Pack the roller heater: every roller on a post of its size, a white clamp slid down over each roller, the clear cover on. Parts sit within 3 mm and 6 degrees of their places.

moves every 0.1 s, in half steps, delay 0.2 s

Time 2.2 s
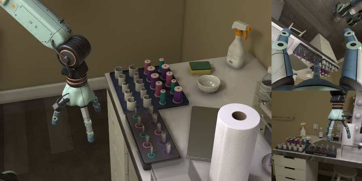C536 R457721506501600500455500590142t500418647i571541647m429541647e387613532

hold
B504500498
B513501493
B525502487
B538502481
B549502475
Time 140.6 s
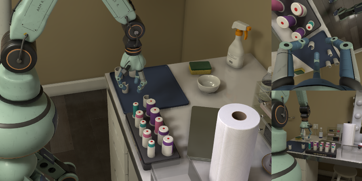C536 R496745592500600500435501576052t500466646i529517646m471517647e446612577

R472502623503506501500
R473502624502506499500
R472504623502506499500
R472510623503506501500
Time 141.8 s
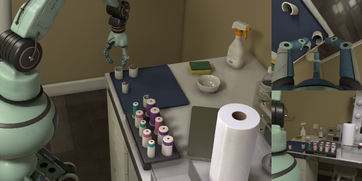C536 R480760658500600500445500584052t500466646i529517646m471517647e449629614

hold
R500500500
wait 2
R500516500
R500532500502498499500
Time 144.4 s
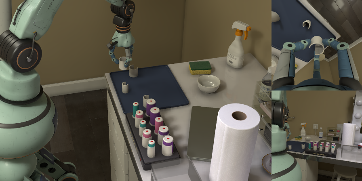C536 R487750641500600501461499592035t500474646i522513646m478512646e448622603

R549486381497532499500t500510496
R548492379499532498500
R548496379500530500500
R550500378498530501500
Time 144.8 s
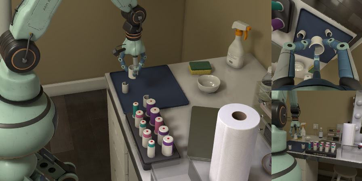C536 R498745615500600501485499599035t500474646i522513646m478512646e448616589

R551502380497532499500
R549502381497532499500
R548500382497530499500
R542500400497526499500
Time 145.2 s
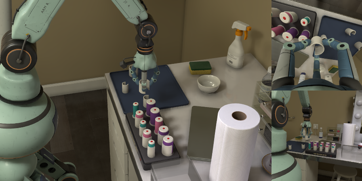C536 R509745588500600501509499600035t500474646i522513646m478512646e452616578

R532502422497520499500
R520502455499512498500
R508500483
R502500496
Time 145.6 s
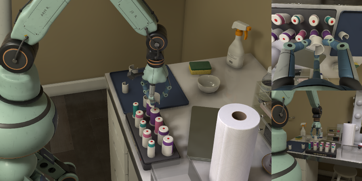C536 R517745568500600501526499597035t500474646i522513646m478512646e457619570

R500500500498500501500
hold
hold
hold
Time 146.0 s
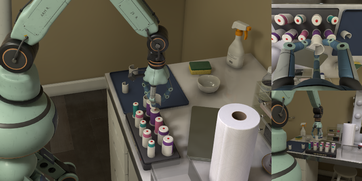C536 R517745567500600500527500596035t500474646i522513646m478512646e457619569

R500508500
R499516498
R499524498
R500530500
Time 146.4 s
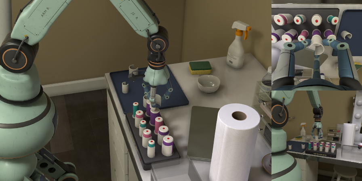C536 R517746567500600500527500596035t500474646i522513646m478512646e458620569

R500540500
R500548500
R500546500
R501540502
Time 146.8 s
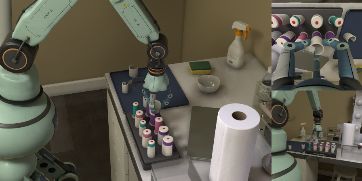C536 R517754567500600500527500596035t500474646i522513646m478512646e462623569

R500534500
R500530500
R500520500
R500510500
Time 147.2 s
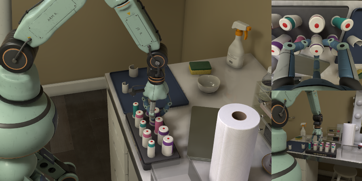C536 R517762567500600500527500596035t500474646i522513646m478512646e467628569

hold
hold
Rt500508497i491494496m510494496
R500498500t500503499i497498499m503498499
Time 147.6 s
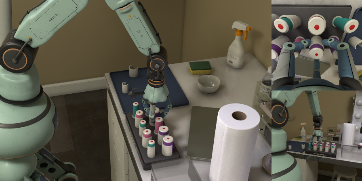C536 R517764567500600500527500596035t500474646i522513646m478512646e468630569

R498496501t500499500i501501500m499501500
R498492501t500497500i502502500m497502500
R500480500t500497500i502501500
R500464500i502501500
R496434505m498501500
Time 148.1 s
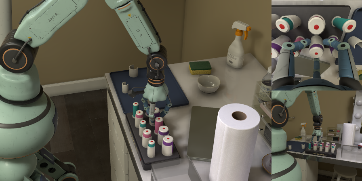C536 R517763567500600500527500596040t500472646i524514646m476514646e468629569

R492416517500504500500i501500500m500501500
R474432553500512500500t500503500i496497499m505497499
R458462589500522500500i498499500m502499500
R452484609500526500500t500503499i496497499m504497499
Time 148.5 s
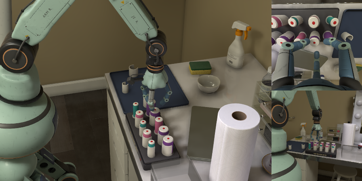C536 R516749570500600500529500596043t500470646i525515646m475515646e460621570

R448494611501528502500t500499500i501501500m499500500
R447500612501530502500t500503499i496497499m505497499
R448504611500530500500t500507498i491495497m509495497
R448510611500530500500t500510497i487493495m513493495
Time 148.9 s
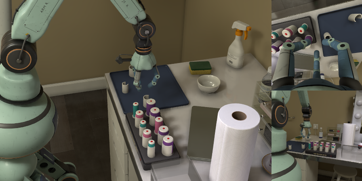C536 R504745593500600500547500588037t500473646i523513646m478513646e451616578

R451518607503530501500t500497502i504502502m496503502
R452534602503528501500
R457552592503528501500
R470562565503524501500
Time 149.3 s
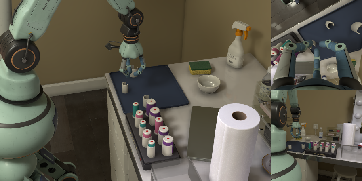C536 R493748617500600500566500575025t500477645i517510644m484510644e448616588

R485562537501518502500
R495542515500512500500m499500500
R498518504
hold
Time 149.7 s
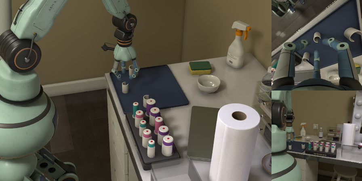C536 R487761629500600499577501564037t500473647i523513647m477513647e452623599

R499502498
hold
hold
hold
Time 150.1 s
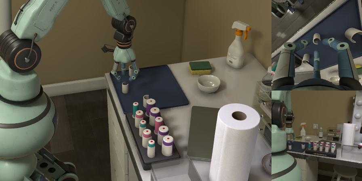C536 R487762630500600500578500563038t500473647i523513647m477513647e453624600

R502516499500502500500
R503532501
R503544501501502502500
R501548502t500506500i495497500m505497500
R501536502
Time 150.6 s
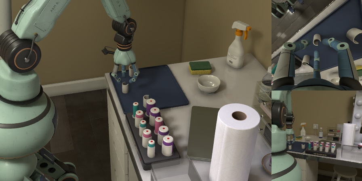C536 R487765630500600500578500562038t500473647i523513647m477513647e455627602

R500520500t500506500i495497500m505497500
Rt500506500i495497500m505497500
Rt500506500i495497500m505497500
R500500500t500502499i498499499m501499499
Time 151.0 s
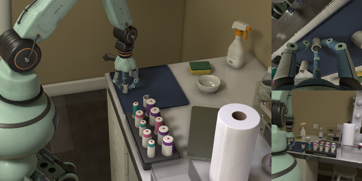C536 R488773630499600500579501562027t500479647i519511647m481511647e460632604

Rt500505497i493496496m506496496
Rt500509495i488494493m512493493
Rt500512494i485492492m515492492
R500496500i486492493
